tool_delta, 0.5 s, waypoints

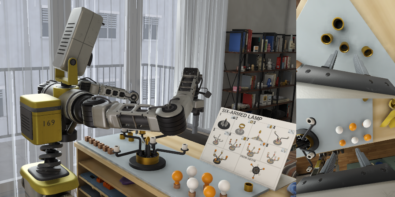R 167 346 1230, 0 100 0, 64 0 -77, 60. L -79 539 1819, -1 100 -1, 95 0 -31, 50. Base. Camera 613, 1 18 98, 100 -3 0

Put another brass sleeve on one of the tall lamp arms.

R500500500500500499500 L510493508499501500500 B500500500
